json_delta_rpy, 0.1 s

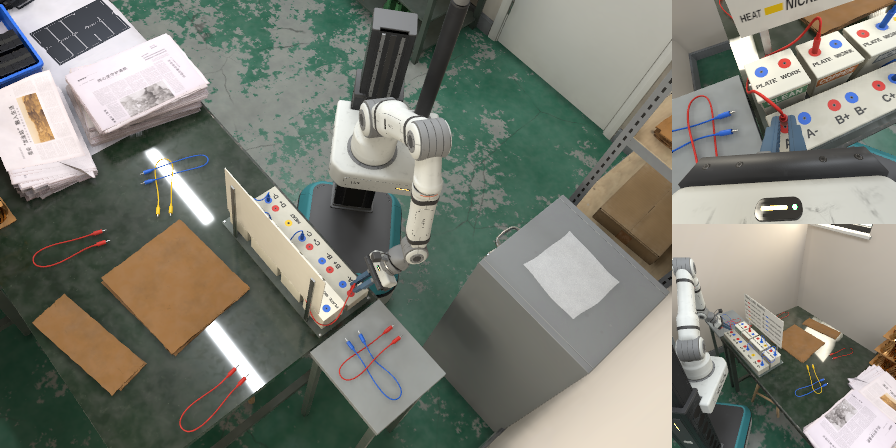R 523 -8 97, 30 -64 -71, -90 -43 1, 11. Base. Camera 1343 -179 1888, -50 4 -87, -9 99 10

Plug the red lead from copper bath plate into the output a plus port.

{"arm": {"position": {"x": 0.1, "y": -0.4, "z": -2.2}, "grip": 0.00}}
